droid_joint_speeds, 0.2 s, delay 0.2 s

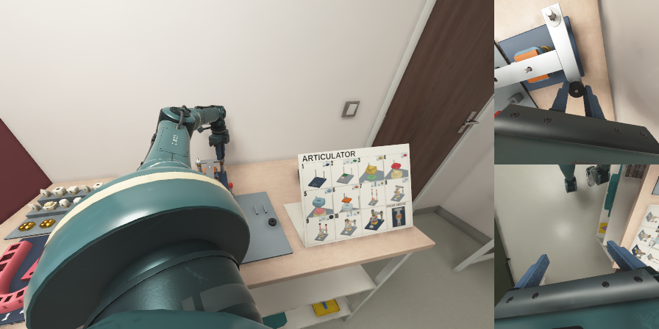R joints 137 36 -105 100 -51 98 -119, 389 -148 372, 0 0 -100, 0 100 0, 110. L joints -57 102 33 38 114 -80 -94, 319 754 116, 0 0 -100, 76 65 0, 27. Torso joints 424. Base. Head 60 32. Camera 74 77 513, 42 73 -53, 86 -50 0

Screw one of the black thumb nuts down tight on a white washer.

[0.00, 0.00, 0.00, 0.00, 0.00, 0.00, 0.00, 0.00, 0.00, 0.00, 0.00, 0.00, 0.00, 0.00, 0.00, 0.62, 0.000, 0.000, 0.000, 0.00, 0.00, 0.00]
